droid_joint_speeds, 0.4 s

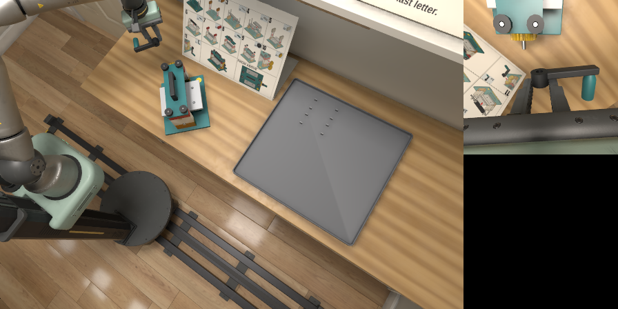R joints -25 40 -50 83 30 71 105, 608 -63 189, 0 -1 -100, -74 67 0, 23. Torso joints 470. Base. Camera 263 -735 958, 17 27 -95, 55 -83 -14

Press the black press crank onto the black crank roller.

[0.11, 0.26, 0.14, 0.12, 0.19, -0.34, 0.05, 0.90, 0.000, 0.000, 0.000, 0.000]
